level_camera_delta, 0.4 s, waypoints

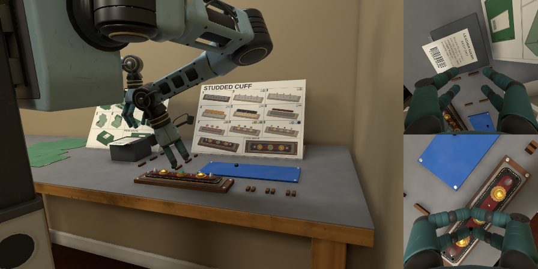R -74 245 762, 33 94 9, 26 0 -97, 0, tips 19 -7 108, 19 7 108, -19 10 109, -19 -9 110. L -251 153 1034, 0 100 0, 69 0 73, 40, tips 19 28 131, 19 -28 131, -19 -28 131, -19 28 131. Base. Camera 293, -1 20 98, 100 6 0

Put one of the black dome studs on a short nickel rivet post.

R496510498499497500500t500503498i500495497m500493495r500507495 L500500500500500500501t500500500i500500500m500500500r500500500 B500500500
